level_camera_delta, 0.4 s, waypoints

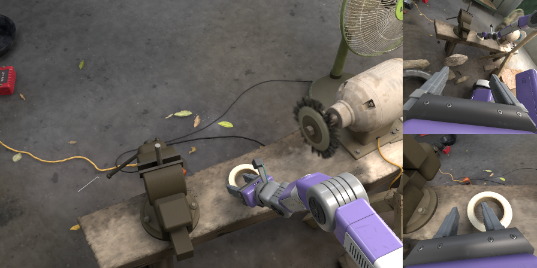R 107 1265 764, -47 64 60, 79 0 61, 52. L -46 985 56, 14 55 82, 95 -32 5, 94. Camera 1325, 0 80 60, 100 0 0

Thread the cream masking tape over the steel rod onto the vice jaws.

R489538515500500500500 L500500500
